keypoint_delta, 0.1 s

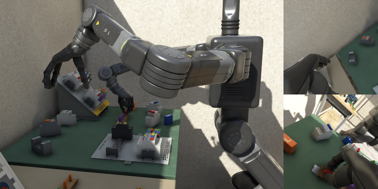R -79 420 1388, 0 100 0, 98 0 -19, 4, tips 15 36 124, 24 54 126, 6 56 125, -10 40 61, -21 40 55. L -228 174 853, 0 100 0, 99 0 -16, 96, tips 15 12 123, 21 -106 124, 4 -106 125, -13 -107 122, -28 -104 102. Base. Camera 458, 0 23 97, 100 -1 0

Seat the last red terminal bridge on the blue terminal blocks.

R503470492504500498495500500t502514495i498492497m500494497r500500498l500500498 L500500500
